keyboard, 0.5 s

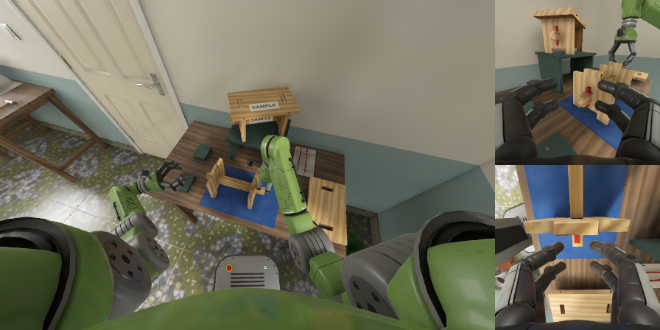R 79 664 343, -4 100 1, 29 0 96, 38, tips 18 -28 147, 18 27 147, -18 28 147, -18 -28 147. L -307 659 398, 90 0 44, 44 0 -90, 56, tips 18 36 136, 18 -36 136, -18 -36 136, -18 36 136. Base. Camera 833, 0 83 55, 100 0 0

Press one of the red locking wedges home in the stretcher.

R> x18 thumb 0 8 0 index 0 -7 0 middle 0 -9 0 ring 0 9 0
